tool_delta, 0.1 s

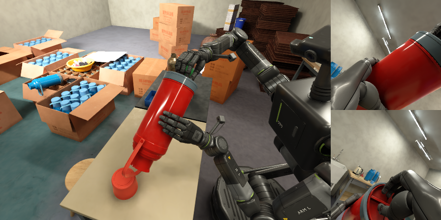R 88 252 509, -43 62 -66, -43 -78 -46, 22, tips 15 28 124, 21 66 125, 5 65 125, -13 65 121, -28 68 109. L 23 371 435, -86 -12 49, 26 72 64, 96, tips -4 4 122, 21 -126 112, 3 -126 114, -13 -125 110, -28 -119 90. Camera 634, 2 62 79, 100 -4 0

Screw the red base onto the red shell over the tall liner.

R500499503500501492501t500500500i500500500r500500500l500500500 L501499500500500500500t502465503i501508504m501505502r501505503l501502502
